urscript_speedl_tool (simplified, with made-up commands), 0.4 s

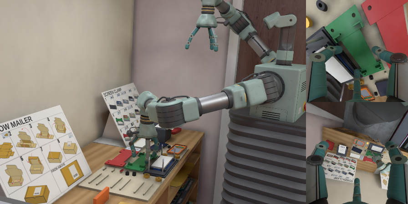R 244 65 1636, 0 100 0, -53 0 -85, 142, tips 0 -82 147, 71 41 147, -71 41 147. L -5 531 1425, 0 100 0, -94 0 33, 82, tips 0 49 147, 42 -24 147, -42 -24 147. Base. Camera 577, 1 20 98, 100 -6 0

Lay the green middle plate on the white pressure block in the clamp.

right: speedl(in_tool([0.000, 0.000, 0.000, 0.00, 0.00, 0.00]), a=5)
right: rq_move(0)
right: set_thumb([0.000, 0.000, 0.000])
right: set_index([0.000, 0.000, 0.000])
right: set_middle([0.000, 0.000, 0.000])
left: speedl(in_tool([0.000, 0.001, 0.043, 0.00, 0.00, 0.00]), a=5)
left: rq_move(108)
left: set_thumb([0.000, 0.000, 0.000])
left: set_index([0.000, 0.000, 0.000])
left: set_middle([0.000, 0.000, 0.000])
set_base([0.000, 0.000, 0.000])
